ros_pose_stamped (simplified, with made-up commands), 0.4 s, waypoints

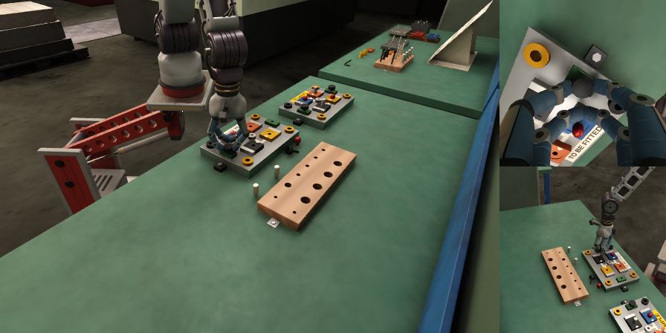R 486 -387 57, 0 1 -100, -100 2 0, 20, tips 17 -18 146, 18 18 146, -18 5 141, -18 -4 141. Base. Camera 553 -1070 503, -1 79 -61, 100 3 2
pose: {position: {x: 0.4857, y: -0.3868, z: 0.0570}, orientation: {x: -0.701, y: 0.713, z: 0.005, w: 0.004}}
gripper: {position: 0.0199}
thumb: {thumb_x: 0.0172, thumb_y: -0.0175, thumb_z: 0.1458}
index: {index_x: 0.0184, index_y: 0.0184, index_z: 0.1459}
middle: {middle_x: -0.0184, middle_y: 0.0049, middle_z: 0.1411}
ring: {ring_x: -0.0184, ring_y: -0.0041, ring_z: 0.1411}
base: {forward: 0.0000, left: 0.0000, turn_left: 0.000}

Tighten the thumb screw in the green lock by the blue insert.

pose: {position: {x: 0.4874, y: -0.3865, z: 0.0570}, orientation: {x: -0.667, y: 0.745, z: 0.006, w: 0.004}}
gripper: {position: 0.0051}
thumb: {thumb_x: 0.0189, thumb_y: 0.0202, thumb_z: 0.1216}
index: {index_x: 0.0184, index_y: -0.0326, index_z: 0.1070}
middle: {middle_x: -0.0184, middle_y: -0.0317, middle_z: 0.1117}
ring: {ring_x: -0.0184, ring_y: 0.0324, ring_z: 0.1118}
base: {forward: 0.0001, left: 0.0000, turn_left: 0.000}
